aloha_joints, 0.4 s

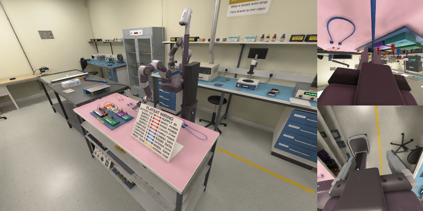R joints 19 -14 34 115 0 45 -19, 309 -272 312, 0 0 -100, 0 -100 0, 94. L joints 84 49 37 109 -46 -61 155, 236 515 78, 67 38 -63, -38 91 14, 14. Torso joints 847. Base. Camera -787 1303 773, 58 -67 -47, -77 -64 -3
[1.464, 0.854, 0.651, 1.909, -0.808, -1.060, 2.705, 0.15, 0.328, -0.249, 0.594, 2.012, -0.002, 0.785, -0.327, 1.00, 0.847, 0.000, 0.000, 0.000]

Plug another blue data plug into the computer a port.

[1.252, 0.435, 0.693, 2.193, -0.342, -0.881, 2.010, 0.00, 0.328, -0.254, 0.605, 2.007, 0.000, 0.785, -0.328, 1.00, 0.848, 0.000, 0.000, 0.000]
